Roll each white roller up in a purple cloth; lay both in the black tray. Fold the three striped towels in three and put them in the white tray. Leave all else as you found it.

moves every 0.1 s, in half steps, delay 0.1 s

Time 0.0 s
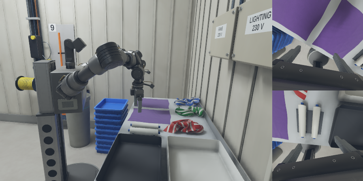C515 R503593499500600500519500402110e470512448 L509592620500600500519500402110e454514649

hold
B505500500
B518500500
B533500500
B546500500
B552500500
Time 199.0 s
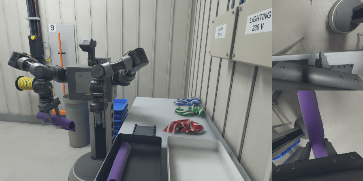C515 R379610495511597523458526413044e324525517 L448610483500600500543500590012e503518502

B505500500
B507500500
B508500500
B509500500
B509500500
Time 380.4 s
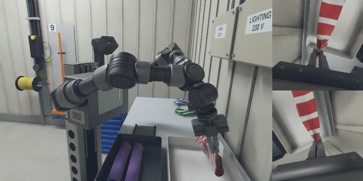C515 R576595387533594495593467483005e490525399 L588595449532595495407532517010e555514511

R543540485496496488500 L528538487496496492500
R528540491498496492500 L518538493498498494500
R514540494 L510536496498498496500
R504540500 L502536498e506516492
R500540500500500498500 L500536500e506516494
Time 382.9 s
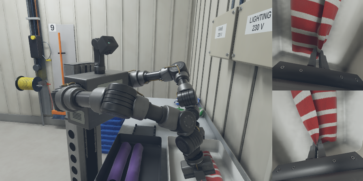C515 R566635387534594495593465486005e486544383 L574635450509600499401509515010e564538506

R492506502 L492508502
L496504502500500502500
hold
R500500498 L500500500
hold
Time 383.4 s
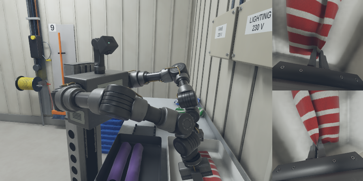C515 R565636387534594495593465486005e485544382 L573636450505600499401505515010e565539506

hold
hold
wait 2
R500494500 L500494500500500504500
R502490500 L502488500502500510500
R502484500 L502482500502500514500
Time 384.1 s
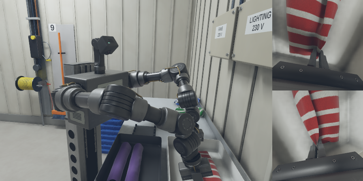C515 R565636387534594495593465486005e485544382 L573636450504600499401504515010e565539506

R504482500 L504480500504500514500
R502480500 L504478500504500514500
R502482500 L502478500503500516500
R502484500 L500480500502500514500
R502486500 L502484498500500512500
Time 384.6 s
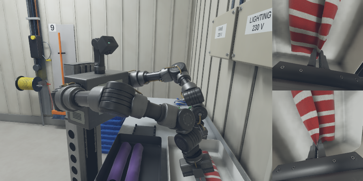C515 R566631387534594495593465486005e485541383 L574630450490600502402490514010e564538506

L502490500
R500496500 L500496500
hold
hold
hold
R500500502500500502540 L500500500502500500540
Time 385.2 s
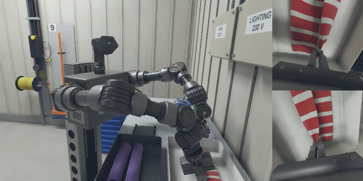C515 R566630387534594495593466486005e485541383 L574629450486599501402486515010e564538506

R500498502500500502540 L500500500502500500540
R500498500500500500540 L500500500500500500540
R500498500500500498540 L500500502500500500540
R500500500500500500540 L500498502500500500533
R500500500500500500540 L500498500
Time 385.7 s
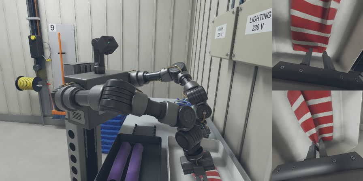C515 R566629387534594495593466485025e485541383 L574629450486599502402486514048e564538505

R500500500500500500528
hold
hold
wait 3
R498498500
R498496500 L500498500
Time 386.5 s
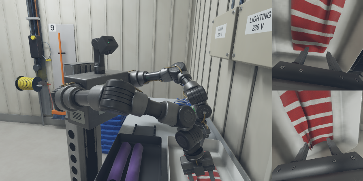C515 R566630387534594495593466485060e485541383 L574629450486599502402486514060e564538505

R498496500
R498496502 L500496500
R498492502 L500494500
R496486502500500502500 L498488500500500498500
R494478500500500504500 L498480500498500496500e496476506
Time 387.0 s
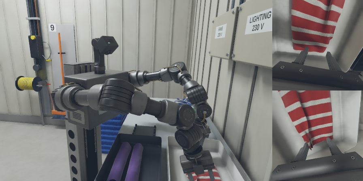C515 R565628387533594495593466485060e485539383 L574627450487599502402487514060e563537505

R494470502500500508500 L498470502498500494500e496470508
R492462502502500510500 L496462502498500494500
R492456504502500510500 L496456502498500492500
R492452502502500512500 L496454502498500492500
R492450502502500512500 L496454500498500490500
